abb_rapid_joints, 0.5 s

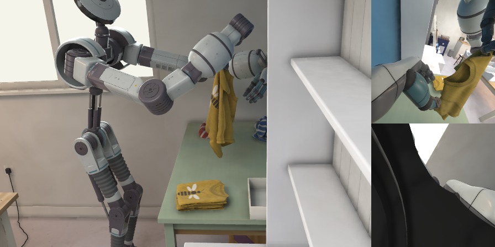R joints 85 25 -42 78 116 -104 -57, 669 -47 1314, -12 23 -97, -46 85 26, 0, tips 23 53 153, 32 70 156, 4 58 154. L joints 81 10 -39 43 99 -102 -22, 776 -6 1156, -68 -25 -69, -35 94 0, 56, tips 21 -20 153, 30 -96 154, 6 -96 154. Torso joints 550. Base. Camera 970 -1756 1685, -27 90 -35, 96 26 -7
T_ROB_R: MoveAbsJ [84.9,24.9,-42.2,78.1,115.5,-103.8,-56.9], vmax, fine, tool0;
T_ROB_R: g_MoveTo 0.0;
T_ROB_R: Set_thumb [23.1,53.0,153.2];
T_ROB_R: Set_index [31.6,70.3,155.9];
T_ROB_R: Set_middle [4.3,58.5,153.9];
T_ROB_L: MoveAbsJ [80.9,10.1,-39.2,42.9,98.8,-101.7,-22.1], vmax, fine, tool0;
T_ROB_L: g_MoveTo 56.0;
T_ROB_L: Set_thumb [20.8,-19.7,152.9];
T_ROB_L: Set_index [29.6,-96.1,154.4];
T_ROB_L: Set_middle [6.0,-96.1,154.4];
Set_torso [549.9];
Set_base [0.0,0.0,0.0];

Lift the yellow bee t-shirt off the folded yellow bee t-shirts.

T_ROB_R: Set_thumb [25.1,82.4,139.8];
T_ROB_R: Set_index [28.9,46.8,145.9];
T_ROB_R: Set_middle [6.4,50.8,149.4];
T_ROB_L: MoveAbsJ [80.6,11.7,-50.2,46.3,110.6,-102.7,-24.0], vmax, fine, tool0;
T_ROB_L: g_MoveTo 56.2;
T_ROB_L: Set_thumb [20.9,-19.4,153.0];
T_ROB_L: Set_index [29.6,-95.6,154.4];
Set_base [0.0,0.1,0.0];
